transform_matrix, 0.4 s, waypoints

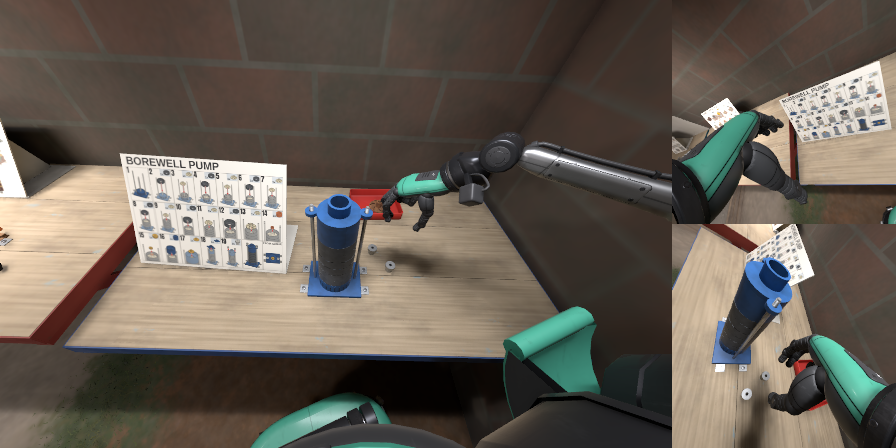R 410 -309 951, 0 -1 -100, 78 63 -1, 49, tips 15 15 125, 24 79 125, 6 79 125, -10 40 66, -21 39 59. L 425 247 1210, 0 0 -100, -100 0 0, 96, tips 15 12 123, 21 -106 124, 4 -106 125, -13 -107 122, -28 -104 102. Base. Head -20 40. Camera 128 -29 1308, 64 -26 -72, -34 -94 4
right matrix: -0.625 0.780 -0.004 0.410 0.780 0.625 -0.007 -0.309 -0.003 -0.008 -1.000 0.951; gripper: 0.049; thumb: 0.015 0.015 0.125; index: 0.024 0.079 0.125; middle: 0.006 0.079 0.125; ring: -0.010 0.040 0.066; little: -0.021 0.039 0.059
left matrix: 0.001 -1.000 0.004 0.425 -1.000 -0.001 0.002 0.247 -0.002 -0.004 -1.000 1.210; gripper: 0.096; thumb: 0.015 0.012 0.123; index: 0.021 -0.106 0.124; middle: 0.004 -0.106 0.125; ring: -0.013 -0.107 0.122; little: -0.028 -0.104 0.102
base: 0.000 0.000 0.000
head: -0.349 0.699

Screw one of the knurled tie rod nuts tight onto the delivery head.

right matrix: -0.933 0.361 -0.012 0.409 0.361 0.933 0.011 -0.321 0.015 0.006 -1.000 0.834; thumb: 0.015 0.014 0.125; middle: 0.006 0.080 0.125
left matrix: 0.001 -1.000 0.004 0.426 -1.000 -0.001 0.002 0.247 -0.002 -0.004 -1.000 1.210
